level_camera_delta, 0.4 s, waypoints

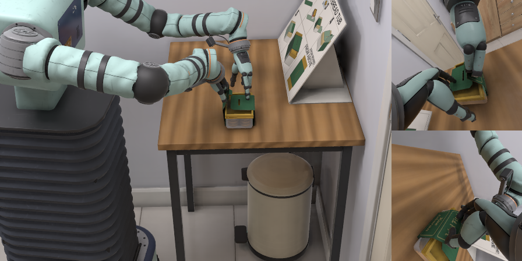R 40 991 1559, 37 93 -2, 4 0 100, 14, tips 14 20 91, 14 58 92, 5 37 63. L 84 1001 1610, -14 99 -7, -46 0 89, 51, tips 13 4 105, 12 -84 105, 5 -37 63. Base. Camera 1868, -3 58 82, 100 5 0

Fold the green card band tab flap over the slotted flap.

R507502500500500500501t500500500i500499500m500499500 L502501500500500500499t501500499i501501500m501500500 B500500500
